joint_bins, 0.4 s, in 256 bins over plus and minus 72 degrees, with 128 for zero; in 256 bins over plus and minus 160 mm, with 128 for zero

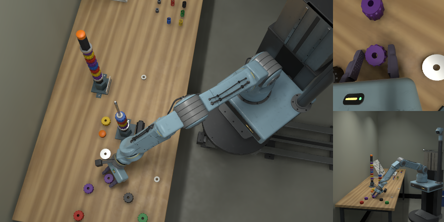R joints -1 65 -14 79 -31 -17 -130, 802 -83 730, 73 -6 -68, -10 -100 -1, 52. Torso joints 444. Base. Camera 760 268 2211, -21 -27 -94, -80 60 1

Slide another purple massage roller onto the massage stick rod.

127 128 126 129 131 126 128 105 128 128 128 128
